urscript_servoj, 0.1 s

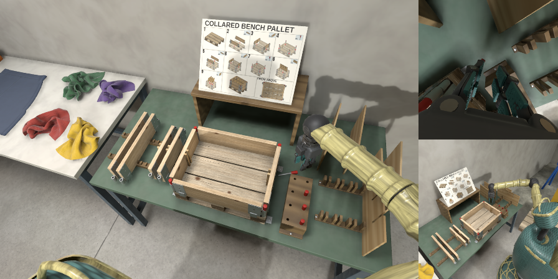R joints 124 56 51 99 -73 -78 91, 750 -395 121, -1 0 -100, -83 -55 0, 29. Torso joints 459. Base. Camera 139 -233 1062, 57 22 -79, 22 -97 -11
servoj([2.1567, 0.9786, 0.8986, 1.7278, -1.2757, -1.3658, 1.5955])
rq_move(190)
set_torso([0.459])
set_base([0.000, 0.000, 0.0000])

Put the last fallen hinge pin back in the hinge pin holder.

servoj([2.1476, 0.9543, 0.8878, 1.6961, -1.2680, -1.3505, 1.6642])
set_base([0.000, 0.000, -0.0002])
